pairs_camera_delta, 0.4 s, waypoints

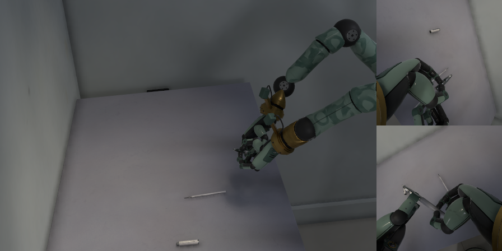R 168 81 1610, -4 88 -47, -67 33 67, 0, tips 14 29 90, 16 45 92, 5 38 53. L 129 66 1583, -64 -19 74, 26 -97 -2, 0, tips 15 -30 90, 16 -45 92, 6 -37 55. Camera 1022, -8 -86 -50

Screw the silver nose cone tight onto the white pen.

R: position x=-1 y=+1 z=-1 grip=-1 thumb thumb_x=+2 thumb_y=+15 thumb_z=-8 index index_x=+3 index_y=-16 index_z=-12 middle middle_x=+0 middle_y=+0 middle_z=-1 | L: position x=+1 y=-1 z=+1 rotation rx=+10.0 ry=+2.7 rz=+9.2 thumb thumb_x=+2 thumb_y=-16 thumb_z=-9 index index_x=+3 index_y=+14 index_z=-10 middle middle_x=+0 middle_y=-1 middle_z=-1
